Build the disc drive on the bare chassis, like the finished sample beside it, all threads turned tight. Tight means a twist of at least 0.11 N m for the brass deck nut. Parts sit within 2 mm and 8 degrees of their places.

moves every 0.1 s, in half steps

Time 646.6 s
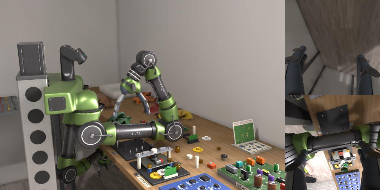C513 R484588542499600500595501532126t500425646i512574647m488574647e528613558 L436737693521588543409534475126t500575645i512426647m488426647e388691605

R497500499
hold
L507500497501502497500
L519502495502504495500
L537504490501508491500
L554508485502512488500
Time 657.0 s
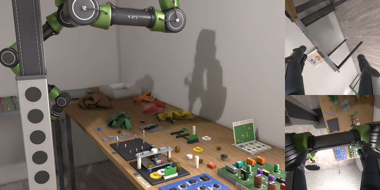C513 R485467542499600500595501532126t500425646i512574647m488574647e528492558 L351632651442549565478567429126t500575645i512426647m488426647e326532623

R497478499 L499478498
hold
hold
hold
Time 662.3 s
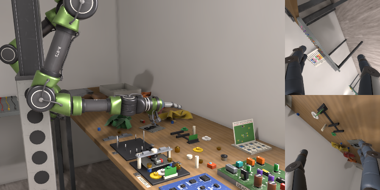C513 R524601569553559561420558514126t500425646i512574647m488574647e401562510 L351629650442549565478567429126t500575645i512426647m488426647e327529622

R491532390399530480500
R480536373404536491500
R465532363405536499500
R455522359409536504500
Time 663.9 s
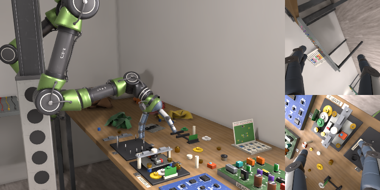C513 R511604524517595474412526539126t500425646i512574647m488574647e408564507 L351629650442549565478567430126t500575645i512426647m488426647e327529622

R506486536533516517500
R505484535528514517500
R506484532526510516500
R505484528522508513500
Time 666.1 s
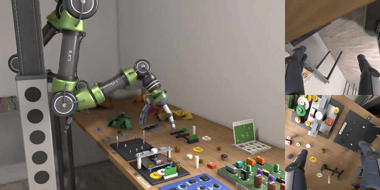C513 R512599535500600500414500552126t500425646i512574647m488574647e420569515 L397627634463584539492539408126t500575645i512426647m488426647e338543625

L739384391432534437500
L682388411446532446500
L616416439464526463500
L560450466
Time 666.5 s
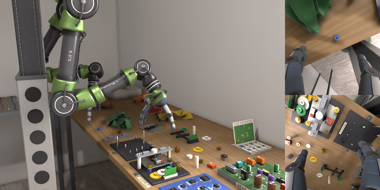C513 R512599535500600500414500552126t500425646i512574647m488574647e420569515 L431610619497599513483512402126t500575645i512426647m488426647e350553626

L524478484490506491500
hold
hold
hold
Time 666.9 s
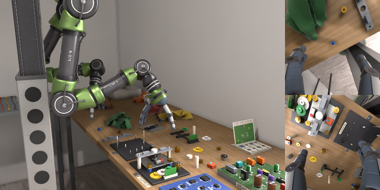C513 R512599535500600500414500552126t500425646i512574647m488574647e420569515 L434608616502600508481509402126t500575645i512426647m488426647e351554625

Rt500504500i500496500m500496500 L498538501t500496500i500504500m500504500
Rt500512500i500488500m500488500 L498572501t500488500i500512500m500512500
Rt500512500 L498582501t500488500i500512500m500512500
Rt500511499i500489499m500489499 L498568501t500489500i500511500m500511500
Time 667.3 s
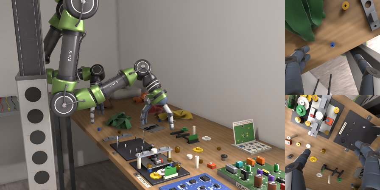C513 R512599535500600500414500552111t500435646i512563647m488563647e420569515 L434616617501600508481508402111t500565646i512436647m488436647e351554625

Rt500511499i500489499m500489499 L500542500t500489500i500511500m500511500
Rt500511500i500489500m500489500 L500522500t500489500i500511500m500511500
Rt500512500i500488500m500488500 Lt500489500i500511500m500511500
Rt500513500i500487500m500487500 Lt500489500i500511500m500511500
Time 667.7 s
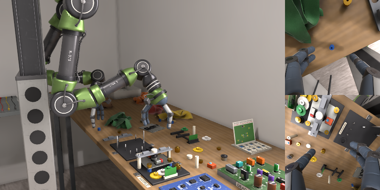C513 R512599535500600500414500552085t500448645i512551647m488551647e420569515 L434622617502600508481508402086t500552646i512449647m488449647e351555625

Rt500512500i500488500m500488500 Lt500489500i500511500m500511500
Rt500512500i500488500m500488500 Lt500489500i500511500m500511500
Rt500512500i500488500m500488500 Lt500489500i500512500m500512500
Rt500512500i500488500m500488500 Lt500488500i500512500m500512500
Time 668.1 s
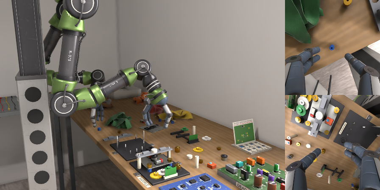C513 R512599535500600500414500552056t500463646i512536647m488536647e420569515 L434622617502600508481509402060t500539646i512462647m488462647e351555625

Rt500512500i500488500m500488500 Lt500488500i500512500m500512500
Rt500511500i500488500m500488500 Lt500487500i500513500m500513500
Rt500509498i500493499m500493499 Lt500494499i500504499m500504499
Rt500503500i500497500m500497500 Lt500483494i500513496m500513496
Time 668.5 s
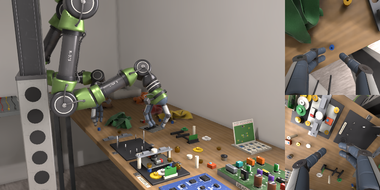C513 R512599535500600500414500552029t500477645i512523646m488523646e420569515 L434622617502600508481508402033t500525646i512475647m488475647e351555625

Rt500508498i500494499m500494499 Lt500495499i500504499m500504499
Rt500500501i500499501m500499501 Lt500488496i500510498m500510498
Rt500509497i500493498m500493498 Lt500505503i500498502m500498502
Rt500497501i500501500m500501500
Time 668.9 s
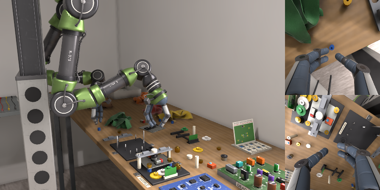C513 R512599535500600500414500552021t500481644i512520646m488520646e420569515 L434622617502600508481508402015t500515643i512483645m488483645e351555625

hold
Ri500503501m500503501
Lt500501500
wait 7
L500502500
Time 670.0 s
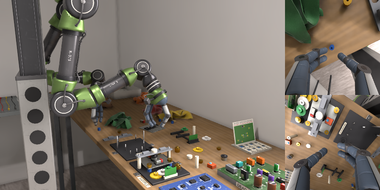C513 R512599535500600500414500552025t500478645i512521646m488521646e420569515 L434622617502600508481508402026t500522646i512479647m488479647e351555625

L503504501
L505508502
L509514505
L509522505
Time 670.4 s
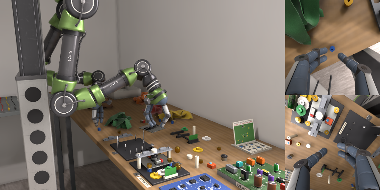C513 R512599535500600500414500552025t500478645i512521646m488521646e420569515 L435623617502600508481508402026t500522646i512479647m488479647e352555624

L506528504
L503532503
L501534502
L500532500
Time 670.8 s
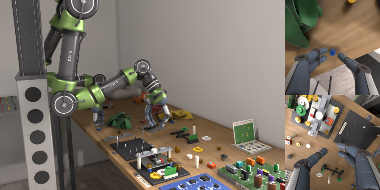C513 R512599535500600500414500552025t500478645i512521646m488521646e420569515 L436629618502600508481508402026t500522646i512479647m488479647e354556624

L500526500
L500518500t500496500i500504500m500504500
L500510500t500495500i500505500m500505500
Li500505500m500505500
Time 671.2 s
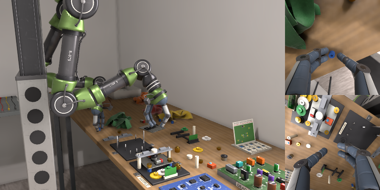C513 R512599534500600500414500552025t500478645i512521646m488521646e420569515 L436631617502600508481508402020t500519645i512482647m488482647e354557624

Lt500495500i500505500m500505500
Lt500495500i500505500m500505500
Li500505500m500505500
Lt500496500i500505500m500505500
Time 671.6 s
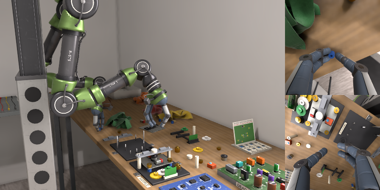C513 R512599534500600500414500552025t500478645i512521646m488521646e420569515 L436631617502600508481508402010t500515645i512488647m488488647e354557623

Lt500496500i500505500m500505500
Lt500496501i500505500m500505500
Lt500500501i500501499m500501499
Lt500497498i500503498m500503498
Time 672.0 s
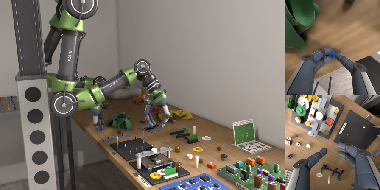C513 R512599534500600500414500552025t500478645i512521646m488521646e420569515 L436631617502600508481508402006t500514646i512490647m488490647e354557624

hold
Lt500495498i500504499m500504499
Lt500496499
hold
hold
